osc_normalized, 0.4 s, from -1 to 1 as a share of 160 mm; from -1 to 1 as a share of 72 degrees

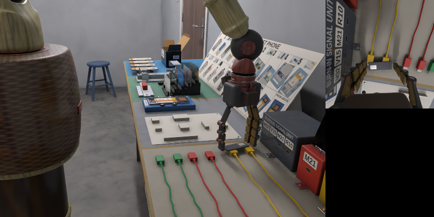R 670 -168 828, 0 0 -100, -96 -29 0, 88. Camera 377 -912 1217, 10 93 -35, 99 -10 0

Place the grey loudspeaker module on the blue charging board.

[0.000, 0.000, 0.000, 0.000, 0.000, 0.000, -0.07]
